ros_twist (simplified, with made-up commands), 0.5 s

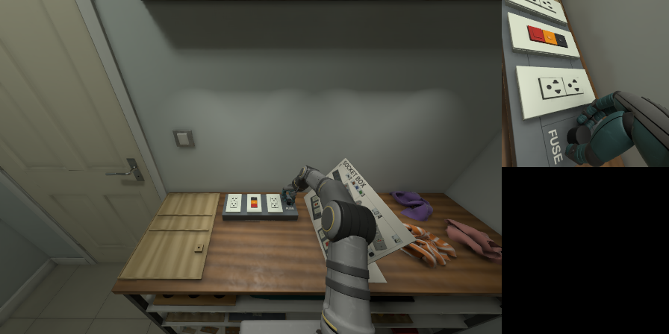R 615 -33 68, -15 -10 -98, 84 51 -18, 30, tips 13 18 104, 20 61 105, 5 61 105. Base. Camera 28 158 677, 82 0 -57, 0 -100 0

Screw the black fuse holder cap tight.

twist: {linear: {x: -0.001, y: -0.001, z: 0.000}, angular: {x: 0.01, y: -0.01, z: 0.84}}
gripper: {position: 0.030}
thumb: {thumb_x: 0.000, thumb_y: 0.000, thumb_z: 0.000}
index: {index_x: 0.000, index_y: 0.000, index_z: 0.000}
middle: {middle_x: 0.000, middle_y: 0.000, middle_z: 0.000}
cmd_vel: {linear: {x: 0.000, y: 0.000}, angular: {z: 0.000}}
